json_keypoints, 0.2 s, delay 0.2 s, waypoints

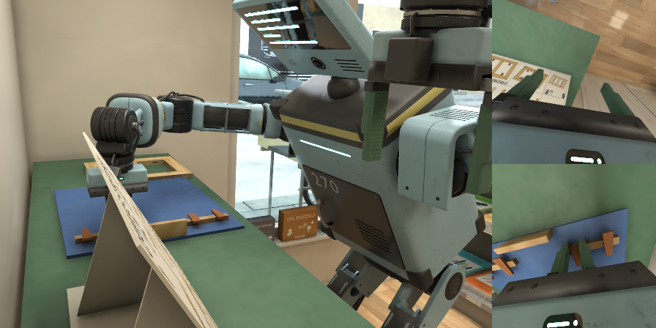R 596 -123 40, 0 0 -100, 100 -7 0, 19. L 434 441 295, 0 0 -100, 0 100 0, 110. Base. Camera 773 693 388, -49 -84 -25, -87 49 4
{"right": {"points": [596.5, -122.3, 160.3, 576.7, -121.3, 40.4, 615.9, -124.1, 40.3]}, "left": {"points": [434.1, 440.9, 414.8, 434.1, 505.8, 294.8, 434.2, 375.8, 294.9]}, "base": [0.0, 0.0, 0.000]}

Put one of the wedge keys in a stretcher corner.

{"right": {"points": [590.7, -149.1, 172.0, 572.2, -144.9, 52.0, 608.6, -154.2, 52.0]}, "left": {"points": [434.0, 440.6, 415.0, 434.0, 505.5, 295.0, 434.2, 375.5, 295.0]}, "base": [0.0, 0.6, 0.001]}
